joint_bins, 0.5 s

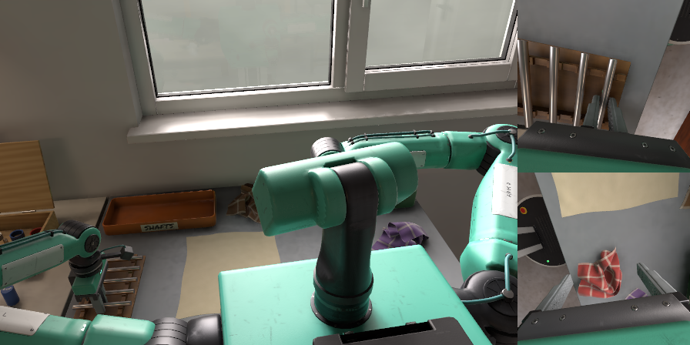R joints 105 35 -92 120 104 -90 -2, 457 -99 152, -1 0 -100, 100 -7 -1, 110. L joints -27 106 12 119 95 -69 -60, 444 458 28, 0 0 -100, -100 7 0, 15. Torso joints 494. Base. Camera -327 146 829, 85 -10 -52, -14 -99 -4

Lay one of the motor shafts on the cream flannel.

128 128 128 128 128 128 128 255 129 128 127 129 126 128 129 0 128 128 128 128
